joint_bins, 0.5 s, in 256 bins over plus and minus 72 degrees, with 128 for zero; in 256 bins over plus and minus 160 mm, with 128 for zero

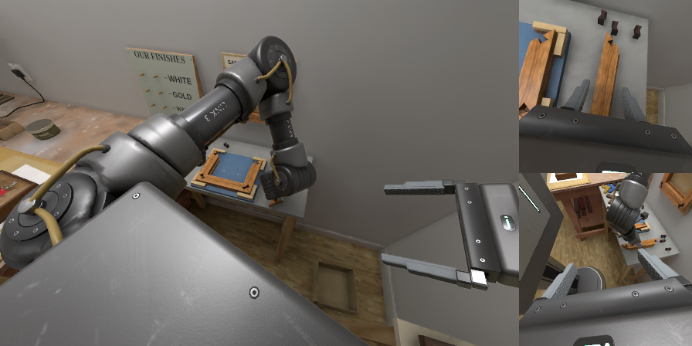R joints 128 49 -113 144 -20 14 -87, 327 -76 342, -8 79 -61, 97 21 14, 110. L joints 101 1 -139 128 -75 -45 54, 488 186 58, 60 14 -78, 23 -97 0, 56. Torso joints 782. Camera 113 41 611, 52 35 -78, 55 -83 0

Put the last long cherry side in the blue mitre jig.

128 128 128 128 128 128 128 255 123 134 128 118 136 125 110 129 128
